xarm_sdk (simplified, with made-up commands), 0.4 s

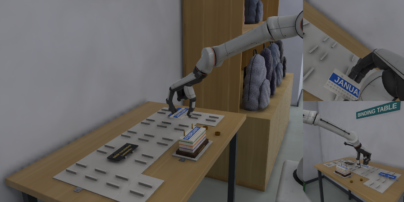R 635 -130 94, 1 0 -100, 100 -5 1, 54, tips 21 27 176, 34 102 178, 9 103 178, -14 58 84, -30 57 76. Base. Camera 137 1026 542, 47 -83 -30, -88 -48 -5
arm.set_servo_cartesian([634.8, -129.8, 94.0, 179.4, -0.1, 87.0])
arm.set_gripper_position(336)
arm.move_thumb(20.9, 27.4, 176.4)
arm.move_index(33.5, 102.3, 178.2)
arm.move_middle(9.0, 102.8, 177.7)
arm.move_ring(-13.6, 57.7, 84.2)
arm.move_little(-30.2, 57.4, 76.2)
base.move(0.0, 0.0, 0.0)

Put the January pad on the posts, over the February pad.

arm.set_servo_cartesian([581.8, -55.0, 122.0, 179.7, -0.2, 87.6])
arm.set_gripper_position(243)
arm.move_thumb(22.1, 35.6, 175.0)
arm.move_index(32.9, 97.4, 177.3)
arm.move_middle(8.9, 99.9, 176.7)
arm.move_ring(-14.6, 58.7, 80.3)
arm.move_little(-30.2, 58.4, 73.2)
base.move(0.0, 0.1, 0.0)
